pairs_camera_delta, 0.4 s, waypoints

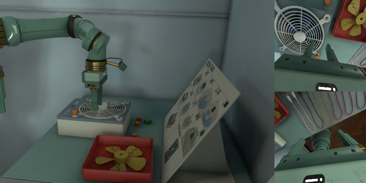R -299 47 438, -3 95 31, -37 28 -89, 110. L -137 43 833, -4 95 31, -11 31 -95, 40. Base. Camera 1205, 3 -95 -31

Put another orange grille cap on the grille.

R: position x=+0 y=+0 z=+0 | L: position x=+110 y=+39 z=+3 rotation rx=+0.0 ry=+0.1 rz=-0.4 | base forward=+0 left=+0 turn_left=+0.0
